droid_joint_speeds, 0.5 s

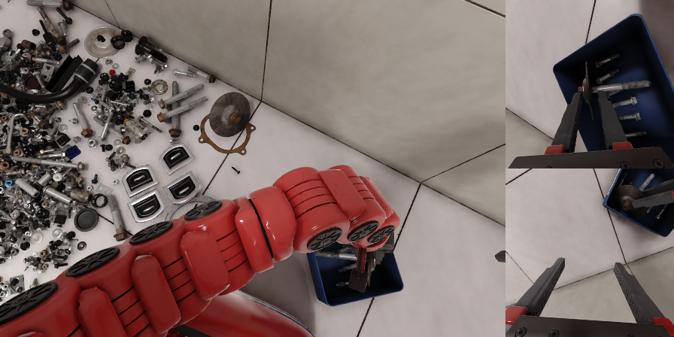R joints 24 7 32 30 72 -39 40, 448 -396 261, 8 -5 -100, 59 81 1, 80. L joints -59 8 14 16 46 -25 55, 427 -227 96, -8 -41 -91, -22 89 -39, 26. Torso joints 114. Camera 319 -5 728, 28 9 -96, 38 -92 2

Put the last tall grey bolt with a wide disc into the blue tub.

[0.00, 0.00, 0.00, 0.00, 0.00, 0.00, 0.00, 0.00, 0.29, -0.08, 0.07, 0.24, 0.12, -0.13, 0.23, 0.44, 0.000]
